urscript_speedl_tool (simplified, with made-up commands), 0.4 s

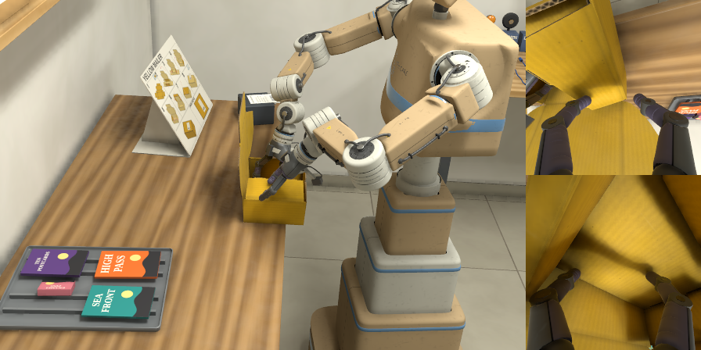R 45 1029 1758, -25 95 -20, 61 0 -80, 98, tips 0 -58 146, 0 57 147. L 42 941 1606, -57 79 22, -27 8 -96, 63, tips 0 38 146, 0 -41 147. Base. Camera 1048, 2 49 87, 100 -3 0

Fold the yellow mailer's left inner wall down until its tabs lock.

right: speedl(in_tool([0.000, 0.000, 0.000, 0.00, 0.00, 0.00]), a=5)
right: rq_move(87)
right: set_thumb([0.000, 0.000, 0.000])
right: set_index([0.000, 0.000, 0.000])
left: speedl(in_tool([0.025, -0.002, 0.082, -0.19, -0.13, 0.00]), a=5)
left: rq_move(128)
left: set_thumb([0.000, 0.000, 0.000])
left: set_index([0.000, 0.009, 0.000])
set_base([0.000, 0.000, 0.000])
